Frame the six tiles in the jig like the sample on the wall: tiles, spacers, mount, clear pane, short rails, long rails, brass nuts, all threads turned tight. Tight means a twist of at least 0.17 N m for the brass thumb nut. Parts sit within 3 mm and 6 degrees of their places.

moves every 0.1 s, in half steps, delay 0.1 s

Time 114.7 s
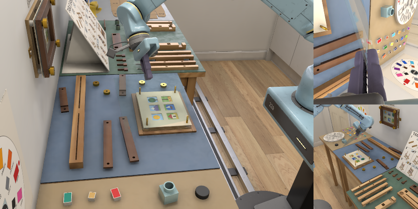C534 R501615444524568431531427439003e550531459

R546528529452560487500
R547524531455560495500
R545522531459560499500
R543522532463560504500
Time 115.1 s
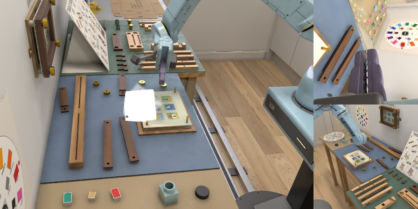C534 R511621450491538408501407462003e553533475

R541522533468560506500
R539528534471562509500
R535532533479562511500
R531540533484562509500
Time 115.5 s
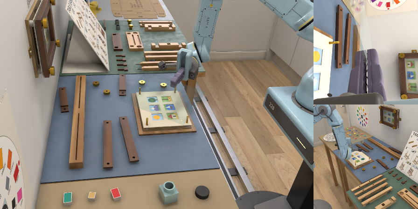C534 R520627458447515416495401486003e558538492

R528546532486564508500
R524552531489562509500
R521554530492562507500
R516550528496558506500
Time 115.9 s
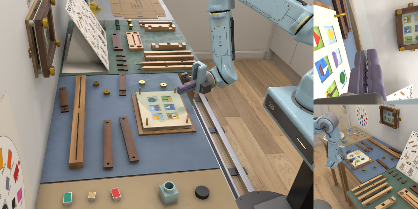C534 R525636464417504445497400496003e561555510

R512542523498550505500
R507528517499536503500
R504516509501522502500e521554526
R503508501e515530516
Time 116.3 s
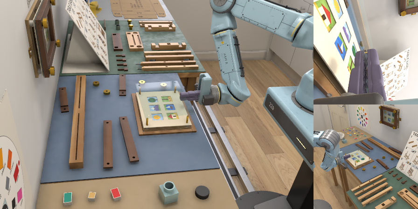C534 R528645470402501482499400499003e566576521

R501502502499502503500e503512503
Re499504498
hold
hold
hold
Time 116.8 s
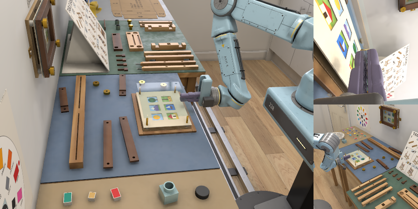C534 R528646470401500484500400499003e567580523

R500502500
R500506500
R499508498501500502500
R500508500
R500508500
